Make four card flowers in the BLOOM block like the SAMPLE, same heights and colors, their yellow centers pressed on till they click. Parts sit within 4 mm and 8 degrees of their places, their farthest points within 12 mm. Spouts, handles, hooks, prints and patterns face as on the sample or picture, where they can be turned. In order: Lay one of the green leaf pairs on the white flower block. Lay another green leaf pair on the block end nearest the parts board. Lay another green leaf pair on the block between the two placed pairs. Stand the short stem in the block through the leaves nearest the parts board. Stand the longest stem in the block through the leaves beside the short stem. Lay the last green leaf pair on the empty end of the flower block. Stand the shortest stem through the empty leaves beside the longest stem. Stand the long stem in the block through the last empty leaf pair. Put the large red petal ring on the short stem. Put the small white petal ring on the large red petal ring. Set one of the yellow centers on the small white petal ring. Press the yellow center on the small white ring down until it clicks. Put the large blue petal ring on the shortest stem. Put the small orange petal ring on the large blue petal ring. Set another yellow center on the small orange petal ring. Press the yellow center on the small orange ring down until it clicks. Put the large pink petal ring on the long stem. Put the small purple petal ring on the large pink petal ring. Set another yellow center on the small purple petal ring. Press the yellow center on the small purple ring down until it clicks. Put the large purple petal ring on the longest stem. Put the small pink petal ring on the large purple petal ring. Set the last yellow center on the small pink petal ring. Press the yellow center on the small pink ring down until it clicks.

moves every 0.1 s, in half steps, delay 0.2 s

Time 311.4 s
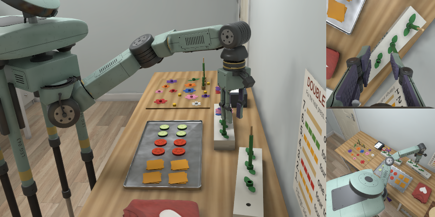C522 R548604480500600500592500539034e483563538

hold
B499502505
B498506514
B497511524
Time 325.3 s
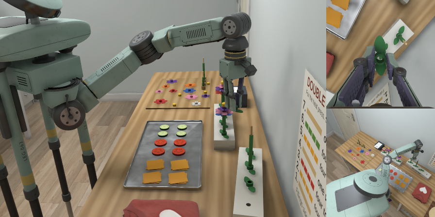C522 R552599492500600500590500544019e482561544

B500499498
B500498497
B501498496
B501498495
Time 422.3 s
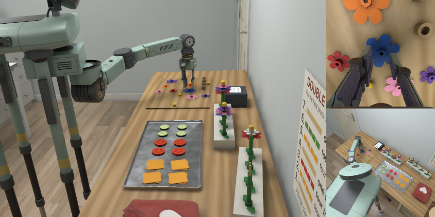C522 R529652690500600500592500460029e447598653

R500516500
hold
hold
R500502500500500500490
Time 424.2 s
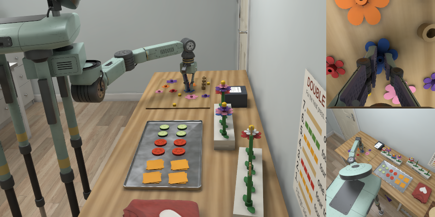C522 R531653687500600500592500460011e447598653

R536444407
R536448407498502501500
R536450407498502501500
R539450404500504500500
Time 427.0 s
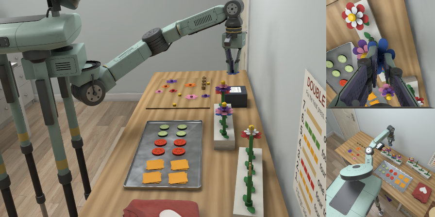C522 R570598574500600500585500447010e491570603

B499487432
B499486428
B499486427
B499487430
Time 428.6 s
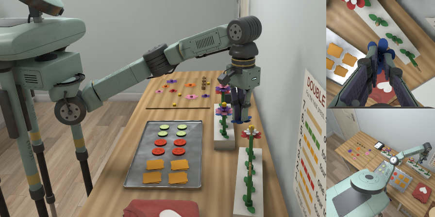C522 R552598468500600500553500415010e494570529

R499564489
R499592489500502500500
R499596494
R498584496
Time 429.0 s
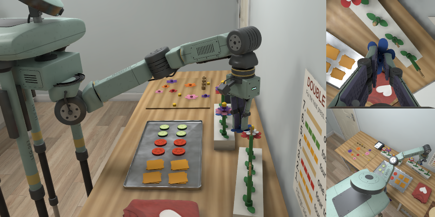C522 R552610467500600500552500415010e496575532

R499560498500502500500
R499532498
hold
hold
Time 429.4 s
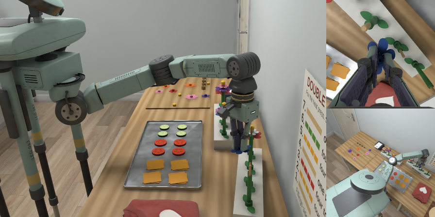C522 R552624466500600500551500414010e497582536

hold
hold
hold
R501500502
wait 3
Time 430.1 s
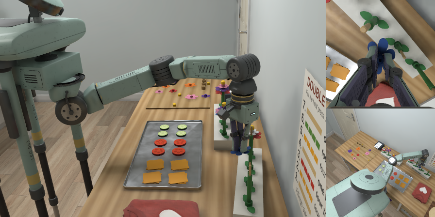C522 R552624467500600500551500414010e497582536

R510502472
R520504446
R522512440
R516516455
R507510476
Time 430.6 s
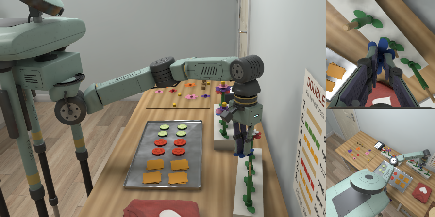C522 R554624461500600500551500414010e498582529

R502504492
hold
hold
hold
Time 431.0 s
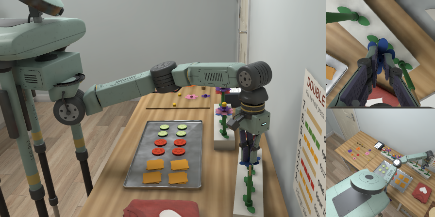C522 R556626455500600500551500414010e499583522

R500502500
R500506500
R500510500
R500510500
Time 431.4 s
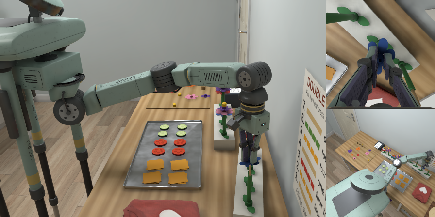C522 R556627455500600500551500414010e499583522

hold
hold
hold
R502510499
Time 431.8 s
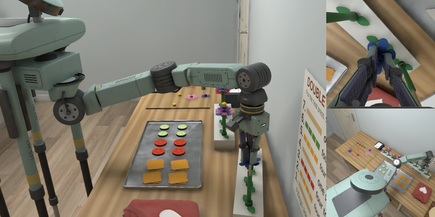C522 R556627455500600500551500414010e499584522

hold
hold
hold
hold
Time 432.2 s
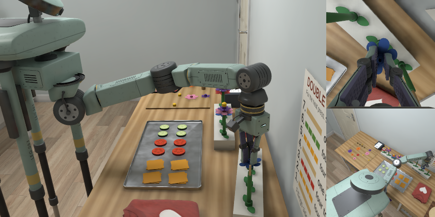C522 R556628455500600500551500414011e499584522

hold
hold
hold
R500502500
R500508500
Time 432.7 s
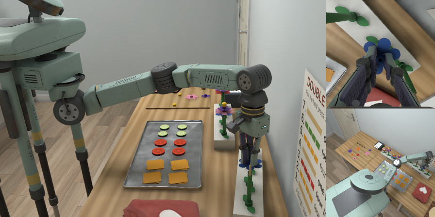C522 R556628455500600500551500414013e499584522

R500512500
R500510500
R500510500
R500510500
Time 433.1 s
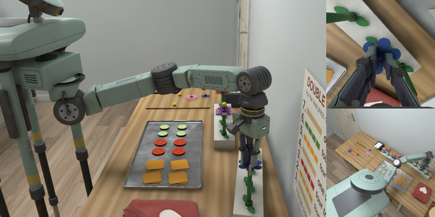C522 R556630455500600500551500414013e499585523

R500510500
R500510500
R500510500
R500510500
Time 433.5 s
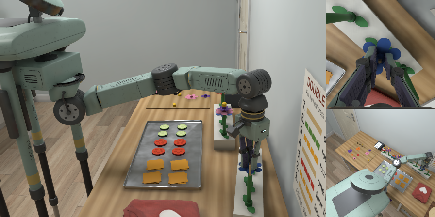C522 R556632455500600500551500414013e499586523

R500508500
R498508501
R498508501
R500504500
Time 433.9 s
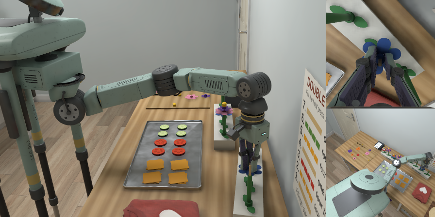C522 R556634455500600500551500414013e499587524

R502500499500500500513
R500500500
hold
R500500500
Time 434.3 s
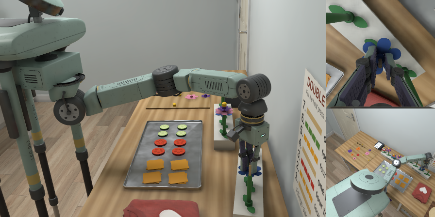C522 R556635455500600500551500414016e500587524

hold
hold
hold
hold
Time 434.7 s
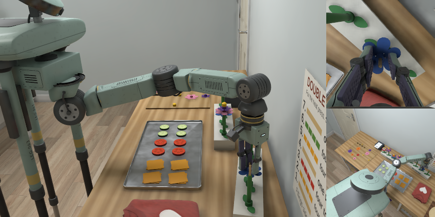C522 R556635455500600500551500414026e500587524

R500472500500500500503
R500442500
R500412500500498500500
R501400502
R501396506
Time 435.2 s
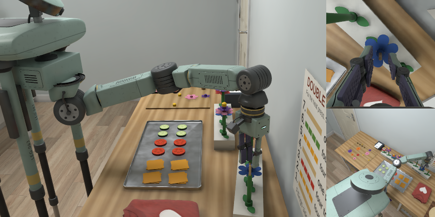C522 R556624455500600500551500414027e498582521

R501400511
R502420512500498500500
R501446511
R501476506
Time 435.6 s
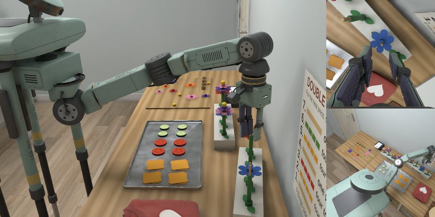C522 R557603457500600500552500415029e495572515

R501492502
hold
hold
hold
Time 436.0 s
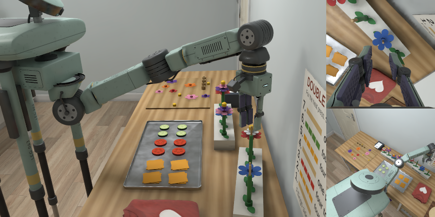C522 R557600458500600500552500415029e494571514

B498502505
B495506514
B492510524
B488514533
B485517541
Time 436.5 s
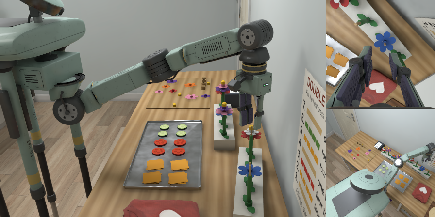C522 R558600462500600500554500416029e494571517

B482521549
B479524558
B476527566
B474528571
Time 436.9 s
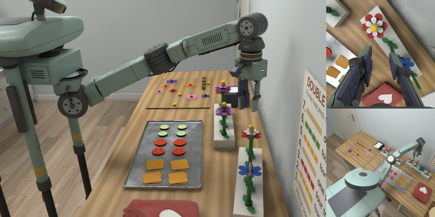C522 R564600495500600500563500423029e494571542

B472530574
B471531578
B470532579
B470532580
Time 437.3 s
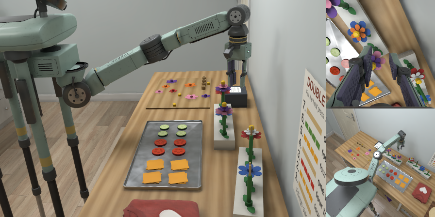C522 R565600553500600500578500437029e486571585

B471531578
B471531577
B473529573
B474528570
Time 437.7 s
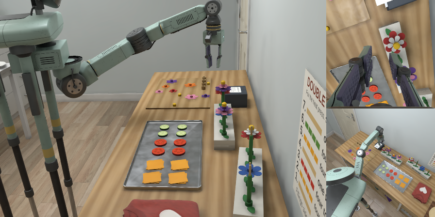C522 R548600626500600500592500460029e461571641

R500500500 B476526565
B479524558
B482521551
B485517542
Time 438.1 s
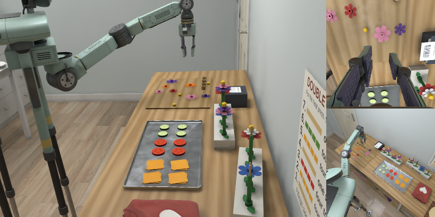C522 R526600672500600500597500477029e442571667

B488513533
B492510523
B495506514
hold
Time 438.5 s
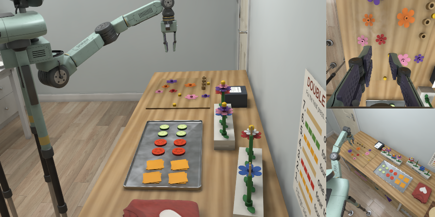C522 R505600703500600500600500490029e422571687

hold
hold
hold
hold
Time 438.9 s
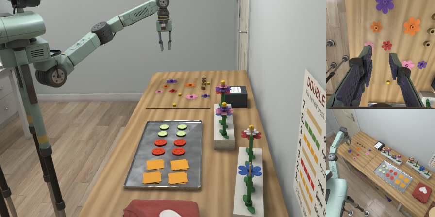C522 R500600708500600500600500493029e418571690

hold
hold
R495530507
R490564515500498500500
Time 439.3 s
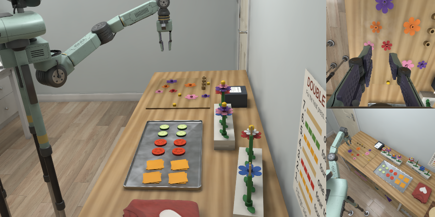C522 R500600708500600500600500493029e418571690

R486592521500496500500
R487604518
R488610516500498500500
R492614514
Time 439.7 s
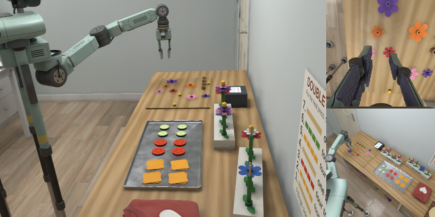C522 R498617711500600500600500494029e411579699

R493610508498498501500
R496608505
R499584503
R498558501
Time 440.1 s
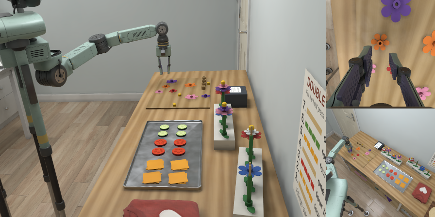C522 R496639713499600500600501496029e408588704

R498530501
R500510500
hold
hold
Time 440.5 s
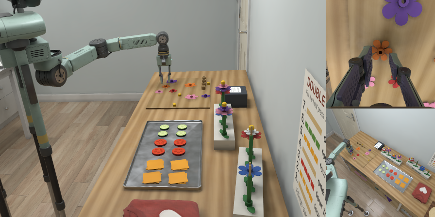C522 R496650714499600500600501496029e407595706

hold
hold
R501500497
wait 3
R499514503
R500530504501500497500
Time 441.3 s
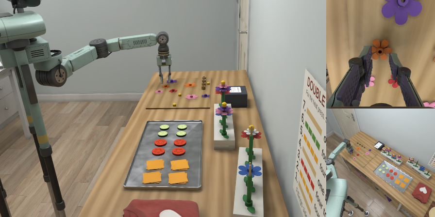C522 R496650713499600500600501496029e407595706

R500534504
R499526503500500500500
R498514501
R500506500
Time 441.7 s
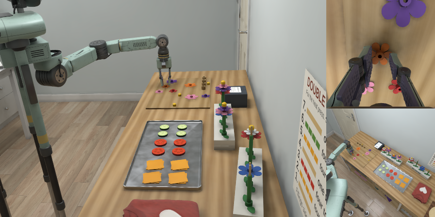C522 R497654714501600500600499496029e406597707

hold
R500500500500500500480
hold
hold
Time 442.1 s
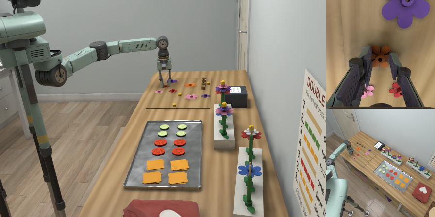C522 R496656714500600500600500496029e406598707

hold
hold
hold
R500500500500500500496
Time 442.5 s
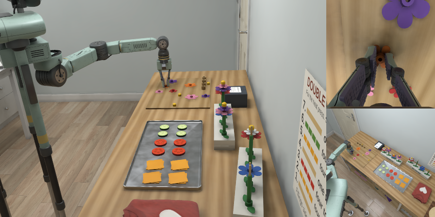C522 R496656714500600500600500496014e406598707

R500500500500500500505
hold
hold
hold
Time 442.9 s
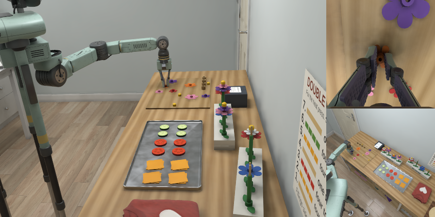C522 R496656714500600500600500496012e406598707

hold
R500472500
R500440500
R500410500
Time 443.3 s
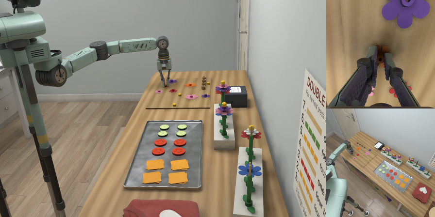C522 R496656714500600500600500496011e406598707

R499396498
R502394495
R502392492500504500500
R503394489500510500500
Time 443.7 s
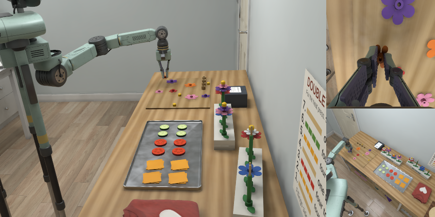C522 R496636714500600500600500496010e407587704

R506394485500516500500
R507396480500520500500
R506402478500522500500
R503424480501518502500
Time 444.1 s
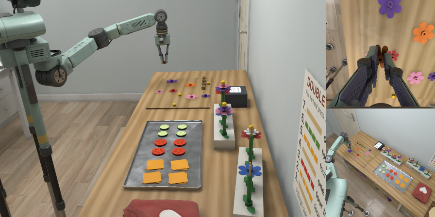C522 R497613711501600500599499487010e412576698

R503448485501512502500
R502474492
hold
hold
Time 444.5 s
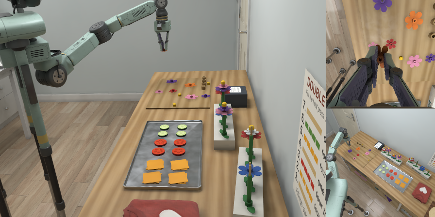C522 R498599708500600500597500476010e415570692

R501500502
hold
B501499498
B503497491
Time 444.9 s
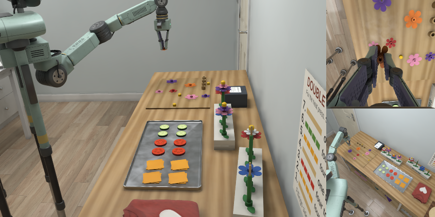C522 R498598707500600500597500475010e416570691

B507494482
B510490471
B513487462
B517484453
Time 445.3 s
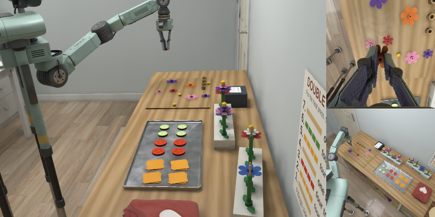C522 R504598700500600500596500472010e423570686

B519482447
B521479439
B523476432
B525474427
